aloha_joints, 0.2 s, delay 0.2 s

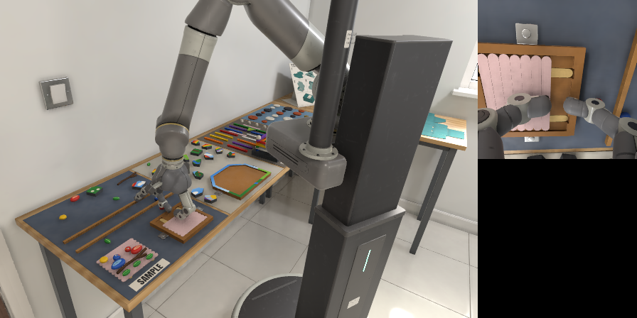R joints -74 44 -3 118 -7 17 42, 220 441 823, 6 3 -100, 88 48 7, 14, tips 0 -20 158, 30 124 157, 0 18 160, -30 124 157. Torso joints 826. Base. Camera -552 644 1414, 78 -43 -45, -46 -88 4
[-1.296, 0.771, -0.051, 2.063, -0.123, 0.299, 0.731, 0.09, 0.000, -0.020, 0.158, 0.030, 0.124, 0.157, 0.000, 0.018, 0.160, -0.030, 0.124, 0.157, 0.826, 0.000, 0.000, 0.000]

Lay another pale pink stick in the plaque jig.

[-1.296, 0.752, -0.051, 2.068, -0.127, 0.316, 0.725, 0.09, 0.000, -0.020, 0.158, 0.030, 0.124, 0.157, 0.000, 0.017, 0.160, -0.030, 0.124, 0.158, 0.826, 0.000, 0.000, 0.000]
